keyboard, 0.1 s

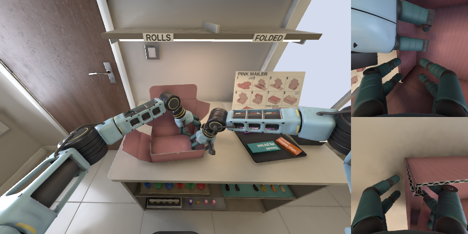R 120 503 353, -16 97 18, -98 -13 -13, 38, tips 19 -27 131, 19 28 131, -19 28 131, -19 -28 131. L 89 445 412, 51 85 11, -85 52 -8, 36, tips 19 27 131, 19 -25 131, -19 -24 131, -19 28 131. Base. Head 0 41. Camera 526, 0 66 75, 100 0 0

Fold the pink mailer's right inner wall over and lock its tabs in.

R> z8 L> a15 r13 s5 x13 middle 0 -1 0
